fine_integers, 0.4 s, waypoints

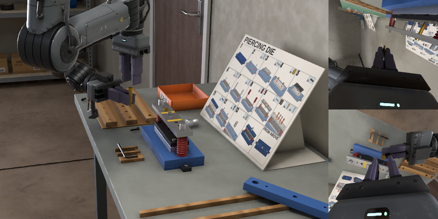R 239 27 209, 0 0 -100, -50 86 0, 28. L 232 34 149, 50 -87 -5, 87 50 -1, 9. Base. Camera -58 -1219 605, 28 89 -35, 96 -29 1
23940,2700,20873,-8182,30329,-21,2844,23198,3364,14896,8407,14636,-8065,851,0,0,0

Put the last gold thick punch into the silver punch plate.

23616,2677,19050,-8192,30327,9,2844,23217,3358,14905,8411,14636,-8060,2,-4,-11,0
